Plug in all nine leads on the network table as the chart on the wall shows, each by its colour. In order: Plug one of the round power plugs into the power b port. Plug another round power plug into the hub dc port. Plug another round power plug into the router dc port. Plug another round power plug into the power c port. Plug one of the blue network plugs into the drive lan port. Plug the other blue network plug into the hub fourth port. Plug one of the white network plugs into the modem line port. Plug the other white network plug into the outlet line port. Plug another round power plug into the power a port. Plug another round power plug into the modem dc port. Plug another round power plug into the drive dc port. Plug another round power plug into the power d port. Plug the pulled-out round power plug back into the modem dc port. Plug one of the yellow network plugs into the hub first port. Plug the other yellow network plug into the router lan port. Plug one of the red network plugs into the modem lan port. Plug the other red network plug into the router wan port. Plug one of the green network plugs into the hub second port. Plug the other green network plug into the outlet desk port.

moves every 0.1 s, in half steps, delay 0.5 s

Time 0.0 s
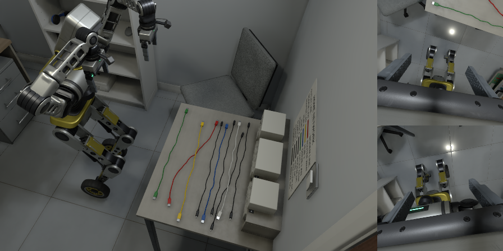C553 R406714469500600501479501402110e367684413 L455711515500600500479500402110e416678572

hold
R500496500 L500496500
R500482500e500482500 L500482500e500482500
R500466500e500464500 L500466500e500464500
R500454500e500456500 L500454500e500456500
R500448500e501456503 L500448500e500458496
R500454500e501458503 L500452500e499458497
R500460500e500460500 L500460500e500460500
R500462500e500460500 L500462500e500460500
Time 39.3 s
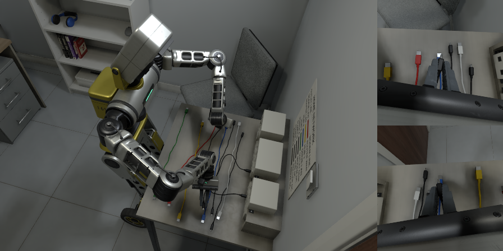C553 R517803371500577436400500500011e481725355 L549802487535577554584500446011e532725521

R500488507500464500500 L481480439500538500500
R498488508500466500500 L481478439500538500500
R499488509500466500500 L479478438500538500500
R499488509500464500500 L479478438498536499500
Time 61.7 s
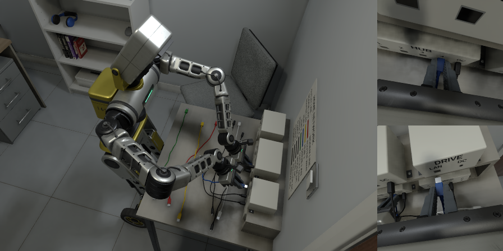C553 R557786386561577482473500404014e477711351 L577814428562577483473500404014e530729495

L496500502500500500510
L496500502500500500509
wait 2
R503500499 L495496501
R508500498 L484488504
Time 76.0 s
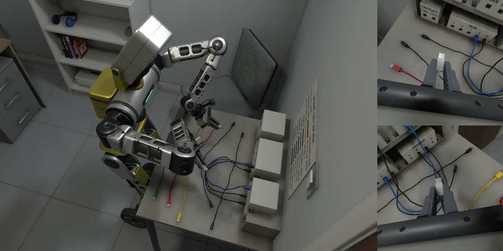C553 R516788409550570449430499429014e494715374 L538788467571570490486500401014e531703518

B500500504
B498500516
B496500532
R501500503500498500500 B494500547
L501500503 B492500558
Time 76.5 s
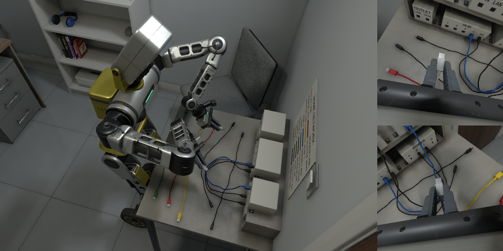C553 R516787409550570449430499429014e494715374 L538788465570570488483500401014e531704519

L501500503 B491499565
R499498502 B491499568
B491499566
B492500560
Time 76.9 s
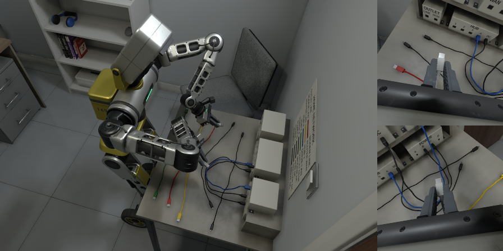C553 R519788418555570454437499422014e500715380 L536788475571570494492500400014e524704528

B494500550
B495500537
L501500498 B497500520
R499500497
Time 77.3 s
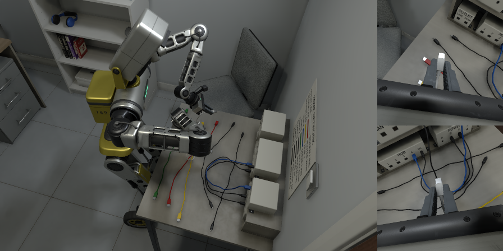C553 R523787437563570467454499411014e511714397 L528788497571570509512500401014e505704546

L501500498
L501500498
R500500500
hold
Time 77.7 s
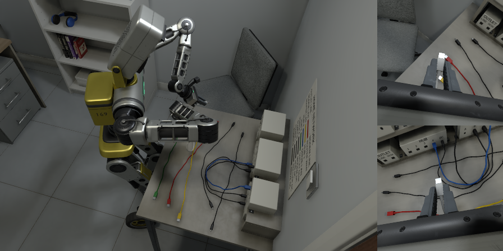C553 R523787449567570474465499406014e516714407 L520788509569570517524500403014e492704555

hold
hold
hold
hold
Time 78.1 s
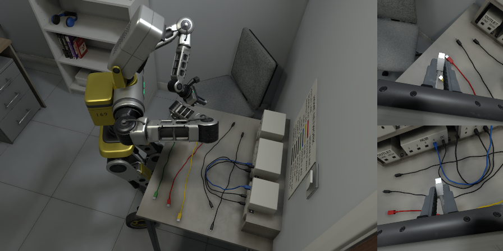C553 R523787449567570474465499406014e516714407 L521787509569570517524500403014e493704555

hold
hold
hold
hold
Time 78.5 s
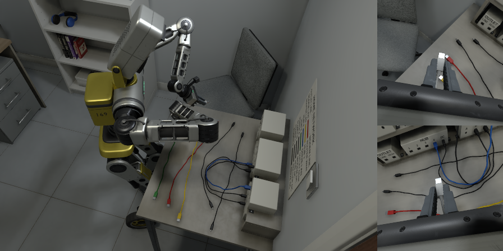C553 R523787449567570474465499406014e516714407 L521787509569570517524500403014e493704555

hold
hold
hold
hold
